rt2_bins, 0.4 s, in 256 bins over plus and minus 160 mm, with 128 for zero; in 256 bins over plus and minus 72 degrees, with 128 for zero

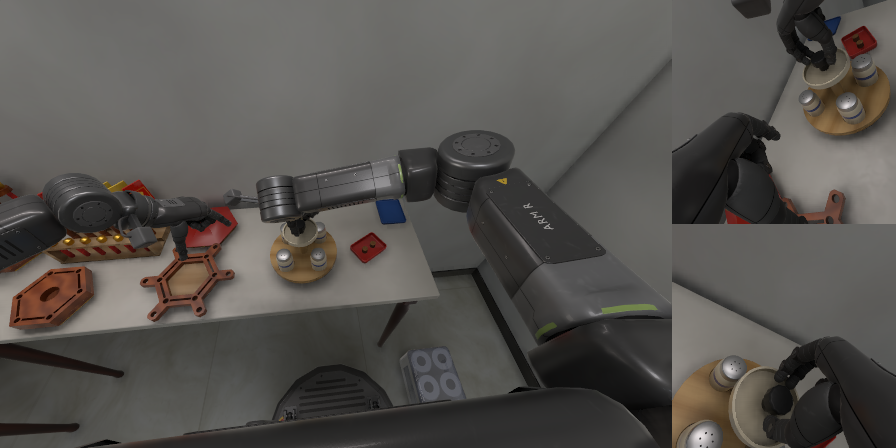R 475 49 169, 0 0 -100, 97 -24 0, 37, tips 15 20 125, 24 72 125, 6 73 126, -10 40 61, -22 39 55. L 425 258 203, 0 0 -100, -74 67 0, 72, tips 15 12 123, 16 -106 124, 7 -44 74, -10 -40 66, -22 -39 60. Base. Head -6 50. Camera 73 -5 654, 63 -7 -78, -10 -99 0

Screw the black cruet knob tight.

0 128 128 128 128 128 206 156 128 128 128 128 128 128 129 128 128 128 128 130 129 128 130 128 128 128 128 128 128 64 128 128 128 128 128 128 128 128 128 128 128 128 128 128 128 128 128 128 128 128
